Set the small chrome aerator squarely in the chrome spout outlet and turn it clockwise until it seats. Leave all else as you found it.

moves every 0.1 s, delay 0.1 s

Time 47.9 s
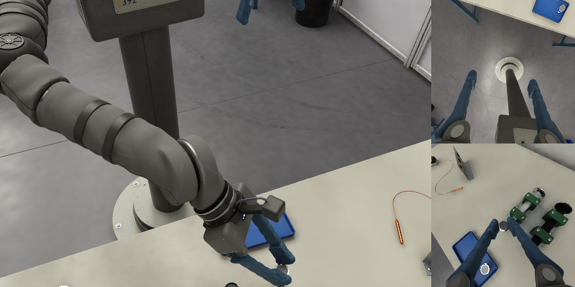C546 R529651321559577478465500406020e420589379 L530600440500600500410500455124e590567489

R498501496499543499500
R497501496499547499500
R497501495499551499500
R496501495499555499500
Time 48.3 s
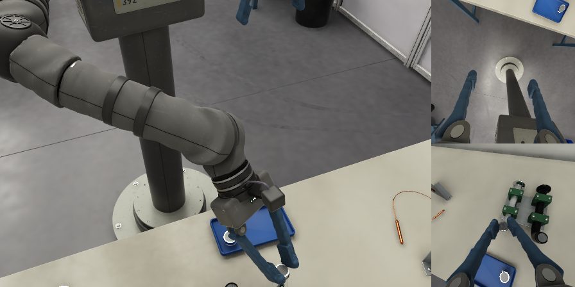C546 R529651321543577453426500433020e425581380 L530600440500600500411500455124e590567489

R495501495499557499500
R495500495499551499500
R496500496499542499518
R496500497499527499500
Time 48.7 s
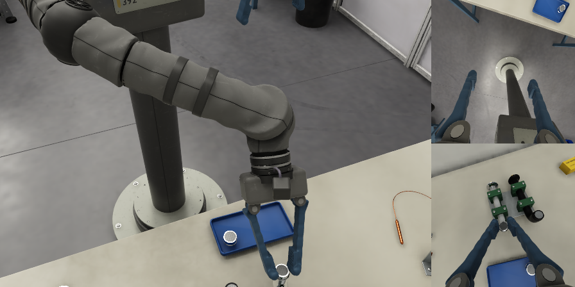C546 R528651320508577437401500487020e447581390 L530600440500600500411500455124e590567489

hold
hold
hold
R501500499499494500500
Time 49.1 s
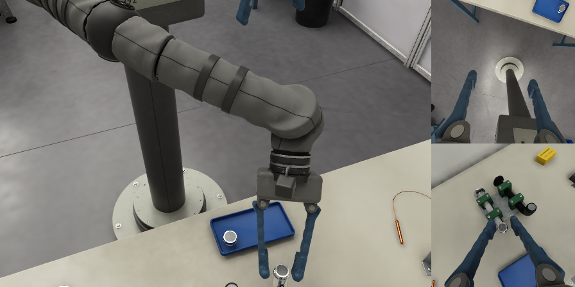C546 R527651319494577436401500510038e458585398 L530600440500600500410500456124e590567488

R502500499499484500500
R501500499500470500500
R502500501501457500500
R503500502501448500500
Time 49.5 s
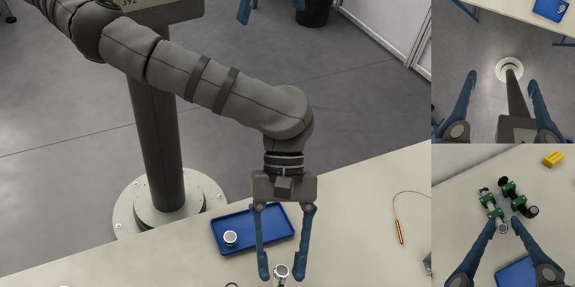C546 R527651319502576435400500496038e451582393 L530600440500600500411500455124e590567489

R504499503501444500500
R504499504501445499500
R503499503500449499500
R502499502500455498500
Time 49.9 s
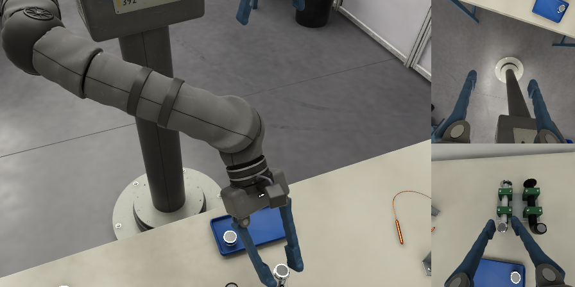C546 R528651320536577448418499442038e429581381 L530600440500600500410500455124e590567489

R502498501500466498500
R501498500500475498500
R501499500500482499500
R500500500500485499500
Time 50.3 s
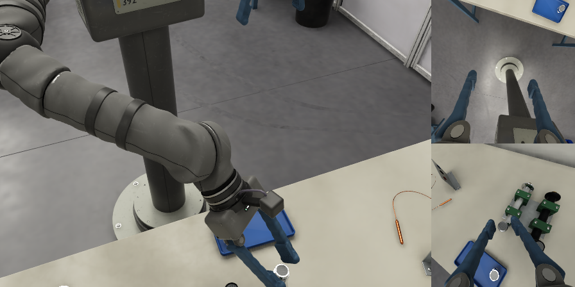C546 R529651320554577466447499415038e419586379 L530600440500600500410500455124e590567489

R501501501500487500500
R500501501500487500500
R501500501500487500500
R500500501500487500500
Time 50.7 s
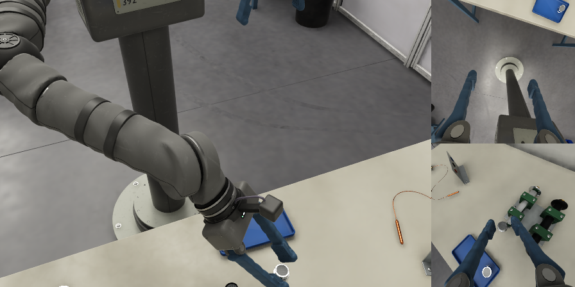C546 R529651320559577475462500407038e419589379 L530600440500600500410500455124e590567489

R501500501500485500500
R500500501500480500500
R500501501500480500476
R500500501500485499500
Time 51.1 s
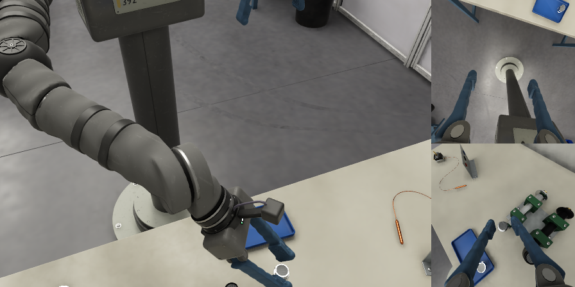C546 R529651321562577487480500402038e422592379 L530600440500600500410500455124e590567489

R501499501500492499500
hold
R500500498500504500500
R500500497500513500500
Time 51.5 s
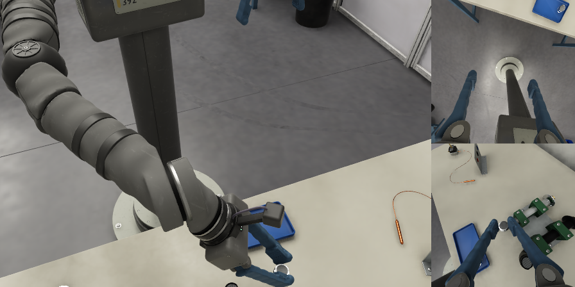C546 R529651322564577496493500400022e426594381 L530600440500600500410500455124e590567489

R499500497499523500500
R499500496499531500490
R499500496500536500500
R498500496500539500500
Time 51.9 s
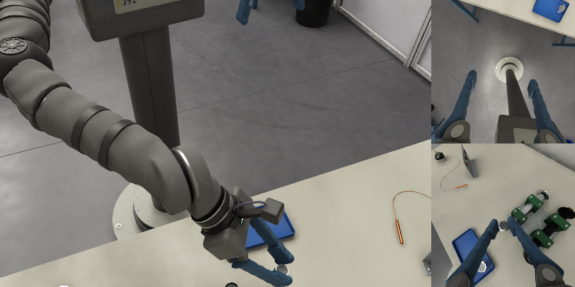C546 R529651321562577486478500402022e420591379 L530600440500600500410500455124e590567489

R498500496500541500500e509482502
R498500496499543499500e520487506
R497500496499547499500
R497500495499552499500 L500500500
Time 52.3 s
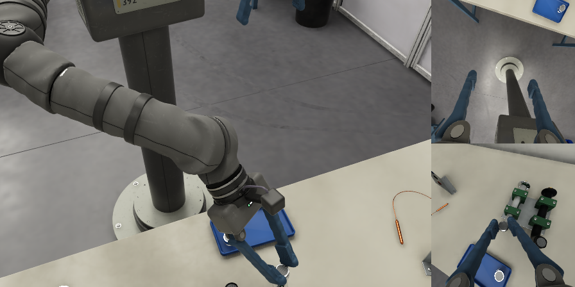C546 R529651321548577458434500424022e422584379 L530600440500600500411500455124e590567489

R496500495499556499500
R495500495499557499500
R495500496498550499500
R496500496498540500516
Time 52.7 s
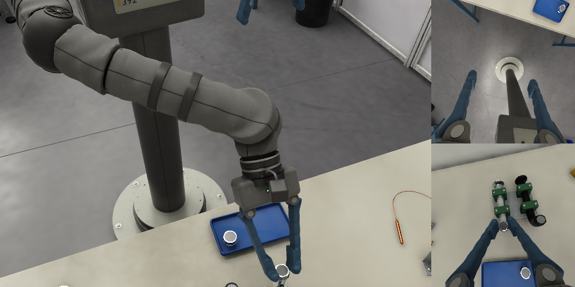C546 R528651320516577439404500474022e441581387 L530600440500600500410500455124e590567489

R496500496498526500500
hold
R497500496499506499500
hold
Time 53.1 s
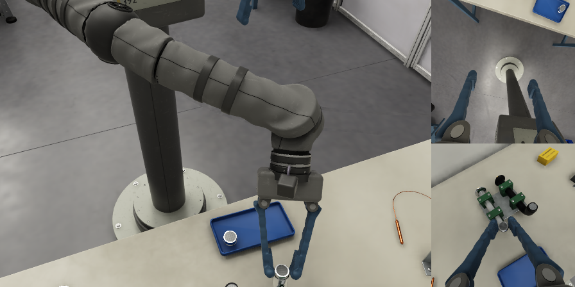C546 R527651320493577436400499510033e458586398 L530600440500600500410500455124e590567489

L500500500
hold
R500500500
L500500500
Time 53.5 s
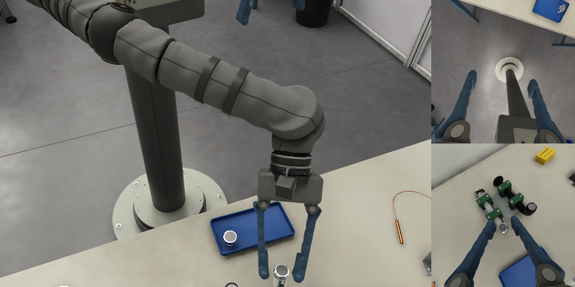C546 R527651319493577436401500511038e458586399 L530600440500600500411500455124e590567489

hold
hold
hold
R501500500500491500500
R502500499500481500500
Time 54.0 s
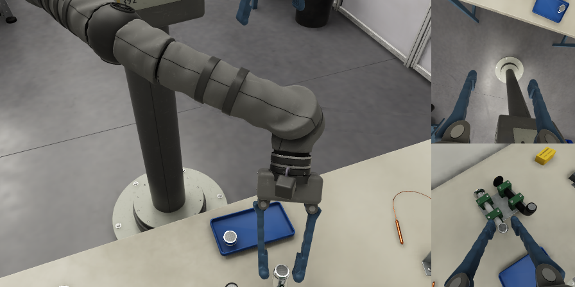C546 R527651319493577436401500511038e458586398 L530600440500600500411500455124e590567489

R502500499500466500500
R503500500500454500500
R504499502500446500500
R504499504501443500500
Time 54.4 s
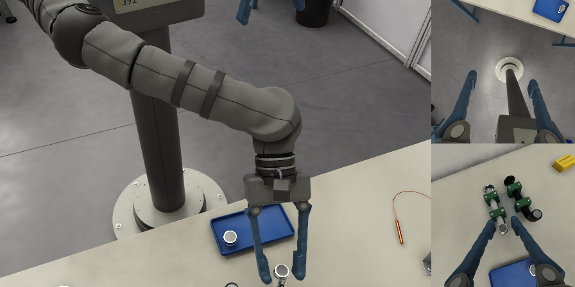C546 R528651319512576436402499481038e444582388 L530600440500600500410500455124e590567489

R504499504501446499500
R503499504501450499500e455512485
R502499502500454499500
R502498501500456499500
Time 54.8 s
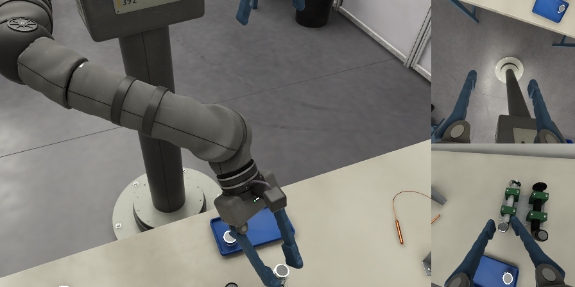C546 R529651320544577455430499429038e424584380 L530600440500600500410500455124e590567489

R502499501500458499500
R501499502500461498500
R501499503500464498500
R501499503500472498473
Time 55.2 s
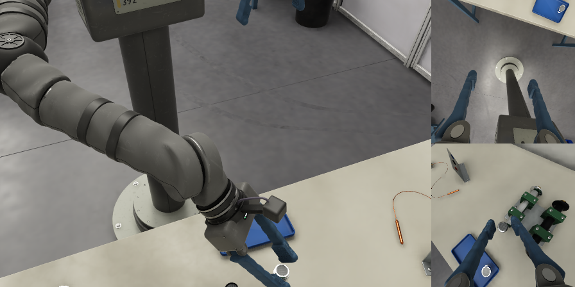C546 R529651321560578480469499405038e421590379 L530600440500600500410500455124e590567489

R501499503500482499500
R501500502
hold
R500501499500506500500
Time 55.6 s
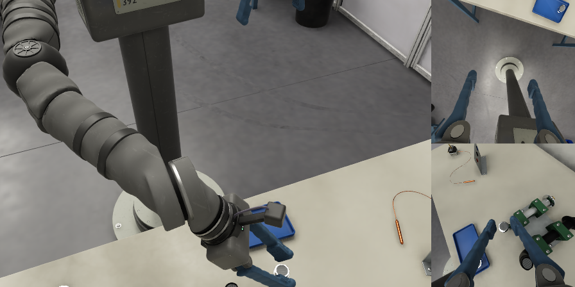C546 R529651322564577496494500400024e427593381 L530600440500600500410500455124e590567489

R500501498500519500500
R500501497500530500500
R499501497500537500500
R499501497500539499500e490482497
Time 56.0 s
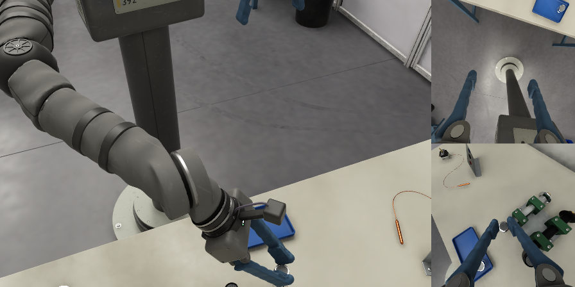C546 R529651321562577486478500402020e422591379 L530600440500600500410500455124e590567489

R499501497500541499500e504483501
R498501497500542499500e517485505
R499501498499541499500e527482508
R498501498499538499500e532483511
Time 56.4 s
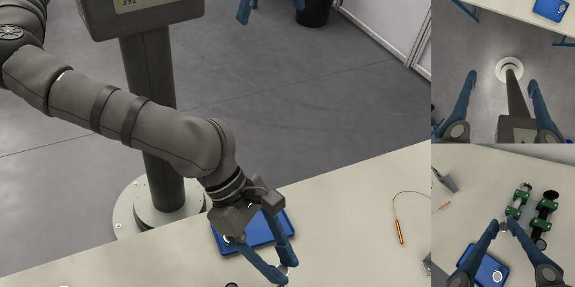C546 R529651321552577463443500418020e421585379 L530600440500600500411500455124e590567489

R498501498500532499500
R498501498500526500500
R499501498500517500500
hold
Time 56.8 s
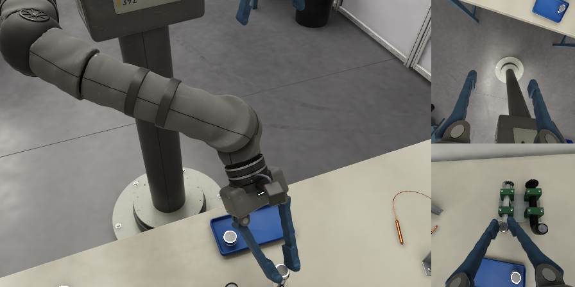C546 R528651320533576444414500449020e430580382 L530600440500600500410500455124e590567489

hold
R500501498500503500500
hold
R500500500500500500500
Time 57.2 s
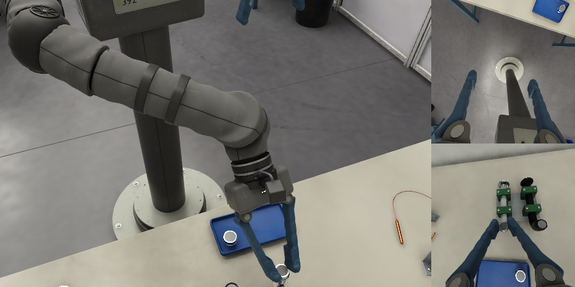C546 R528651320529576442410500455020e433580383 L530600440500600500410500455124e590567489

hold
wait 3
R500500500500500500516
hold
hold
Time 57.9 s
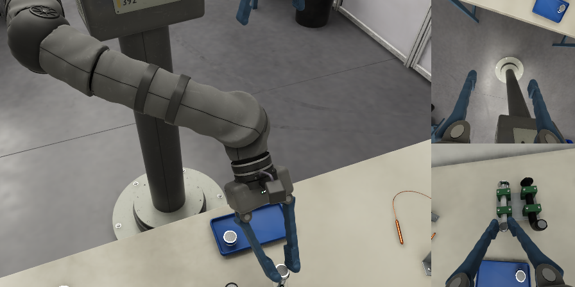C546 R528651320529576442410500456020e433580383 L530600440500600500411500455124e590567489

hold
hold
hold
R500497500500501500512
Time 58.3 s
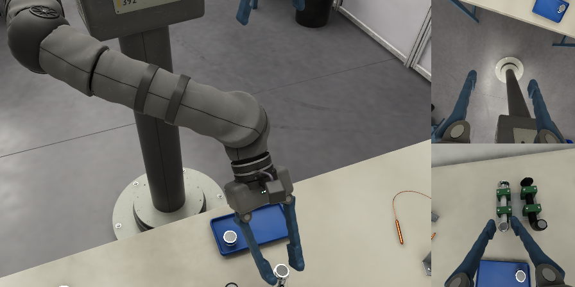C546 R528651320529576442410500456036e433580383 L530600440500600500410500455124e590567489

R500490499500502500500
R498476501500502500508
R494460506
R490448512500500500504
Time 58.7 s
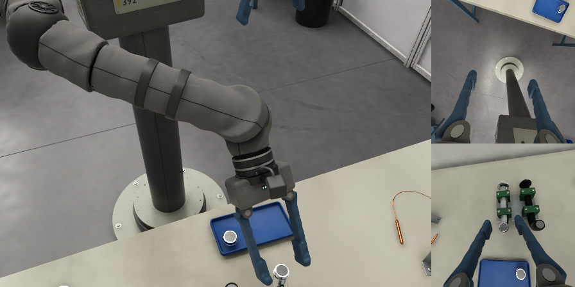C546 R528647320528576442410500457056e433578383 L530600440500600500410500455124e590567489

R485445518
R484453519
R487465516
R491478511
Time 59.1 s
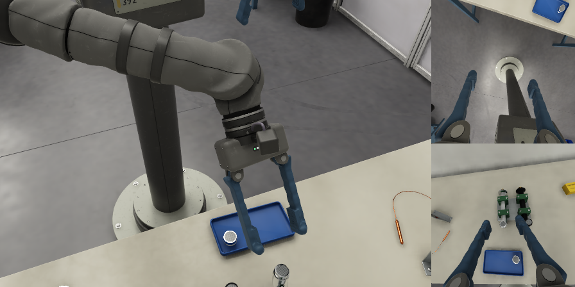C546 R524631325528576441410500457060e426567382 L530600440500600500410500455124e590567489

hold
hold
hold
hold
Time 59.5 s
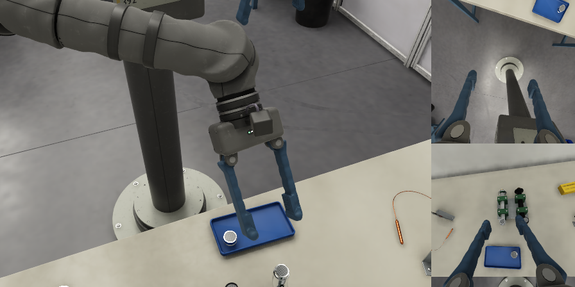C546 R522626328528576442410500457060e423563383 L530600440500600500411500455124e590567489

hold
hold
hold
hold
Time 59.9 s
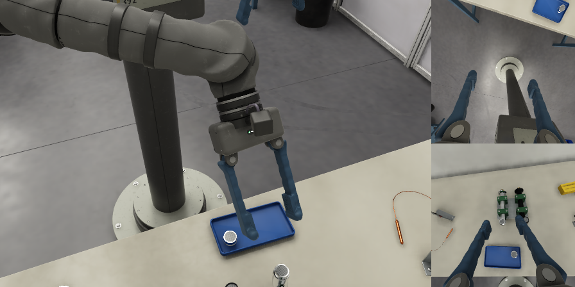C546 R522626328528576442410500457060e423563383 L530600440500600500410500455124e590567489

hold
hold
